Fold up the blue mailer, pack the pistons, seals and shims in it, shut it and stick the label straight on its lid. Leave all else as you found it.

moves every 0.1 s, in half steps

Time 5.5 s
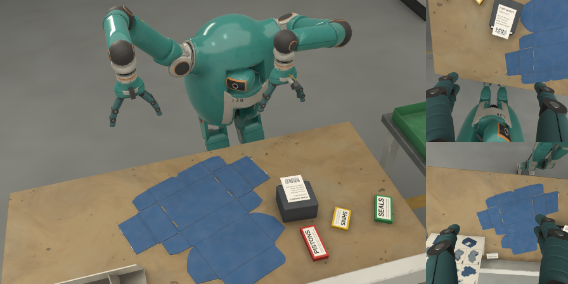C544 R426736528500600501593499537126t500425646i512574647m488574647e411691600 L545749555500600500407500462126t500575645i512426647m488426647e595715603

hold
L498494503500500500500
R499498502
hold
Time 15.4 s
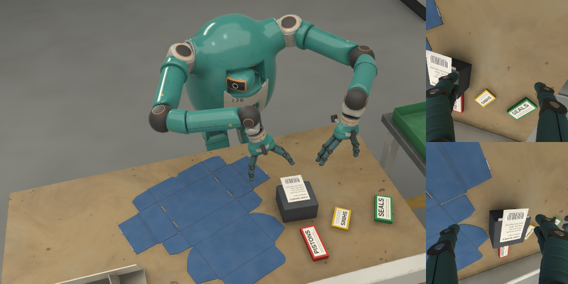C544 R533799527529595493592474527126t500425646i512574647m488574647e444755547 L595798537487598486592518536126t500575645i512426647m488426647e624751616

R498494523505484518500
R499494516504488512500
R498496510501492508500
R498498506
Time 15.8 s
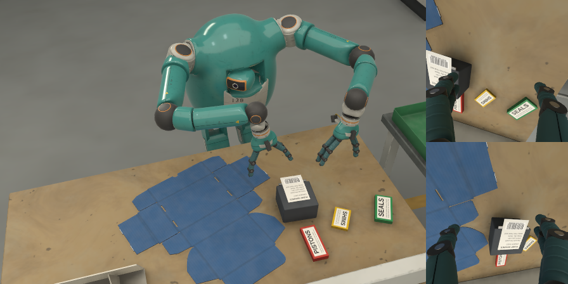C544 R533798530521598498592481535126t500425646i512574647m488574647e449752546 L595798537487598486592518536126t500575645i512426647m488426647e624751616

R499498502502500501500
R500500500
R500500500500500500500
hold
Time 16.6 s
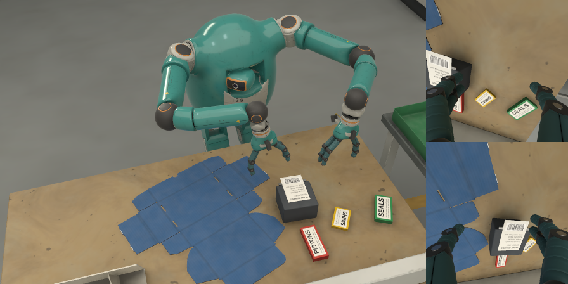C544 R533798531519598498592483536111t500435646i512563647m488563647e449752546 L595798537487598486592518536111t500565646i512437647m488437647e624751616

Rt500507500i500489500m500489500 Lt500493500i500511500m500511500
Rt500506500i500489500m500489500 Lt500495500i500511500m500511500
Rt500506500i500488500m500488500 Lt500495500i500511500m500511500
Rt500506500i500489498m500489498 Lt500494499i500511498m500511498
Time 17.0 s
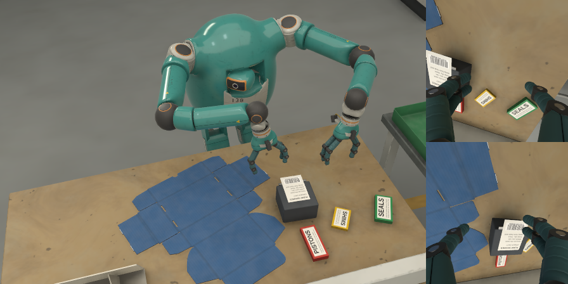C544 R533798531519598498592483536090t500443646i512551647m488551647e449752546 L595798537487598486592518536091t500557646i512449647m488449647e624751616

Rt500507499i500488493m500488493 Lt500492500i500511494m500511494
Rt500508500i500487488m500487488 Lt500492500i500512489m500512489
Rt500509499i500488486m500488486 Lt500491499i500513486m500513486
Rt500509495i500491490m500491490 Lt500491495i500510489m500510489
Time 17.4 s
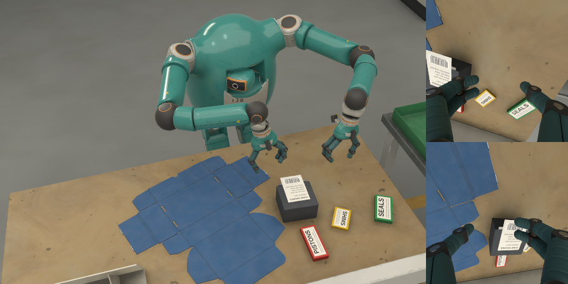C544 R533798531519598498592483536065t500452645i512534636m488534636e449752546 L595798537487598486592518536066t500548646i512465637m488465637e624751616

Rt500509491i500497495m500497495 Lt500491492i500503494m500503494
Rt500510488i500498498m500498498 Lt500491489i500502498m500502498
Rt500511490 Lt500489489
Rt500508500i500495499m500495499 Lt500491498i500505499m500505499
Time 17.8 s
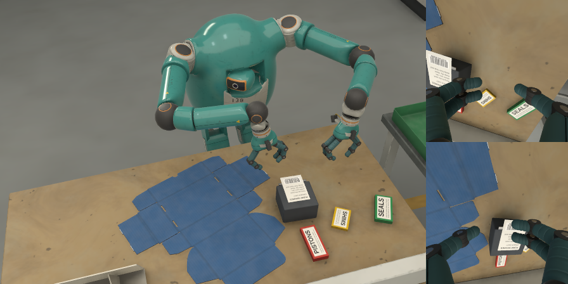C544 R533798531519598498592483536047t500465634i512530630m488530630e449752546 L595798537487598486592518536048t500535634i512470631m488470631e624751616

Rt500497504i500499500m500499500 Lt500502503i500501500m500501500
Rt500498499 Lt500501499
Rt500501494 Lt500499494
Rt500504493 Lt500496494
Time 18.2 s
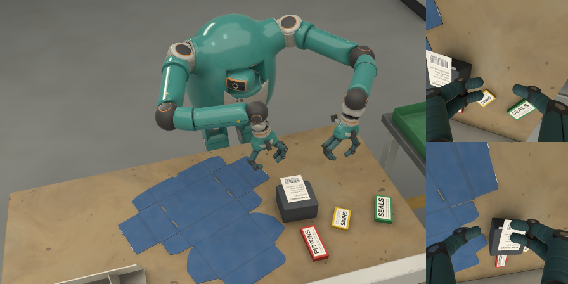C544 R533798531519598498592483536044t500467632i512528630m488528630e449752546 L595798537487598486592518536044t500532631i512471631m488471631e624751616

Rt500504498i500497499m500497499 Lt500497498i500503499m500503499
Rt500507499i500494498m500494498 Lt500494499i500506498m500506498
Rt500502499i500500501m500500501 Lt500500499i500499500m500499500
Rt500499499i500503501m500503501
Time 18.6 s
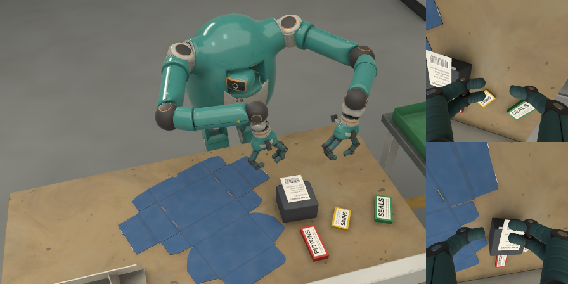C544 R533798531519598498592483536036t500472629i512526630m488526630e449752546 L595798537487598486592518536038t500529629i512474630m488474630e624751616

Lt500502500
hold
hold
hold
B497496501
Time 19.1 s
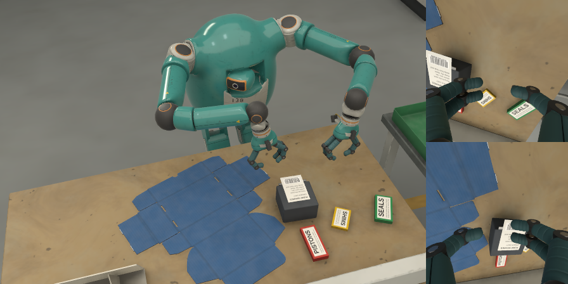C544 R533798531519598498592483536042t500470629i512529630m488529630e449752546 L595798537487598486592518536042t500530630i512471630m488471630e624751616

B493490503
B489484506
B485478508
B481473509
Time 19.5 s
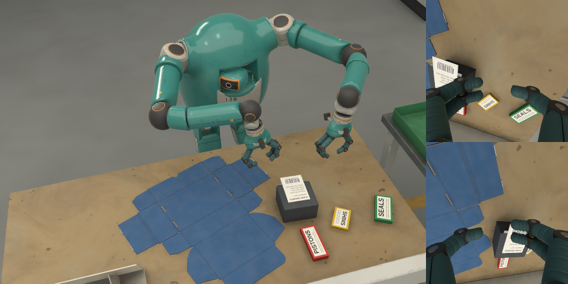C544 R526798533519598499591483538042t500470629i512529630m488529630e444752547 L588798540487598485591518537042t500530630i512471630m488471630e617751619

B479470510
B477467511
B476465512
B475465512
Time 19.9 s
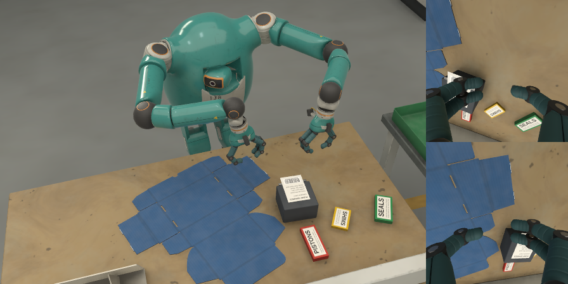C544 R513798538519598499590483541042t500470629i512529630m488529630e430752549 L575798547487598485590518541042t500530630i512471630m488471630e602751627

B476466512
B478467512
B480471510
B482475508
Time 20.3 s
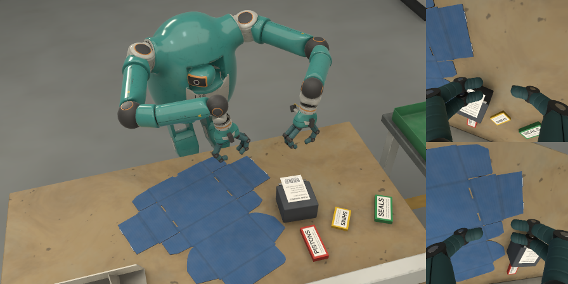C544 R500798542520598500588482544042t500470629i512529630m488529630e417752550 L562798553488598484588518544042t500530630i512471630m488471630e586751634

B486480507
B490485506
B494492503
B498497501
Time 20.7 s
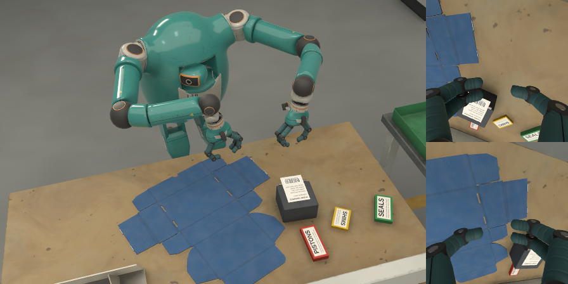C544 R495798544520598500588482545042t500470629i512529630m488529630e411752551 L557798556488598484588518545042t500530630i512471630m488471630e578751637

B501497500
B501493502
B501488503
B501483504
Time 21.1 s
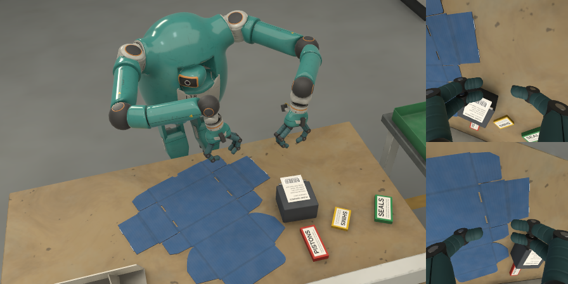C544 R494798542519598500587483546042t500470629i512529630m488529630e409752549 L555798554488598484587518545042t500530630i512471630m488471630e576751636

B501479504
B501476506
B502473507
B502469507
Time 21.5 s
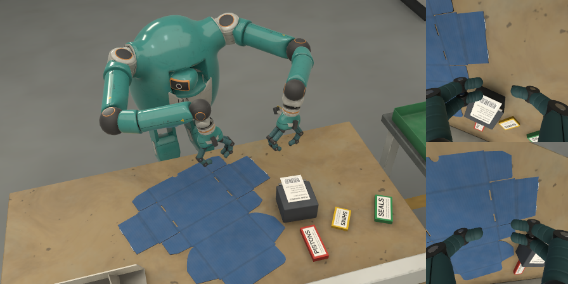C544 R487798537519598501586483547042t500470629i512529630m488529630e403752543 L548798551488598484587518547042t500530630i512471630m488471630e568751633

B503467507
B503465508
B503464509
B503463509
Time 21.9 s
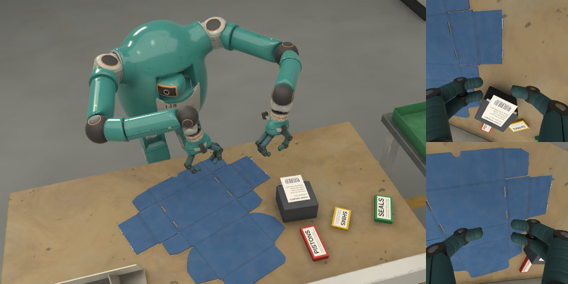C544 R477798529519598501585483549042t500470629i512529630m488529630e393752533 L537798545489598484585518549042t500530630i512471630m488471630e556751628

B503463509
B502462509
B502463508
B503464508
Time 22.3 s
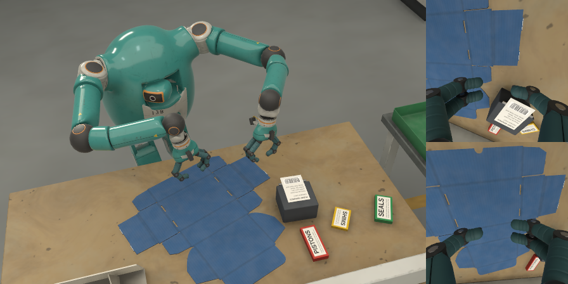C544 R467798523519598502584483551042t500470629i512529630m488529630e382752523 L528798539489598483584518551042t500530630i512471630m488471630e543751622

B503466508
B503468508
B502470507
B502473506
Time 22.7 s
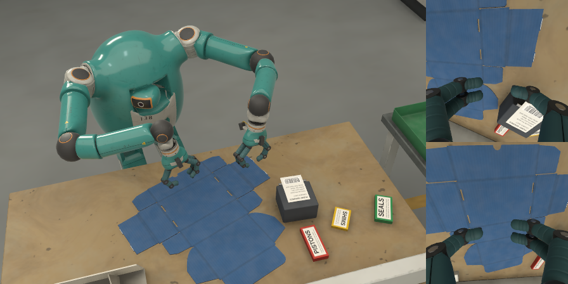C544 R458798514519598502583483553042t500470629i512529630m488529630e374752514 L518798532490598483583518553042t500530630i512471630m488471630e532751616

B502477505
B501481505
B501485504
B501489503
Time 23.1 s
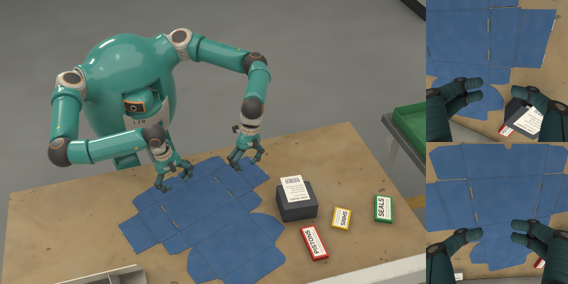C544 R453798511519598502582482554042t500470629i512529630m488529630e369752508 L513798529490598483582518554042t500530630i512471630m488471630e525751613

B501493501
hold
hold
hold
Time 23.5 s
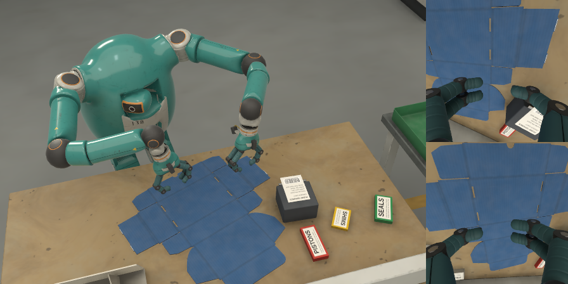C544 R453798510519598502582483555042t500470629i512529630m488529630e367752507 L512798529490598483582518554042t500530630i512471630m488471630e524751612

hold
hold
hold
hold
L503504500
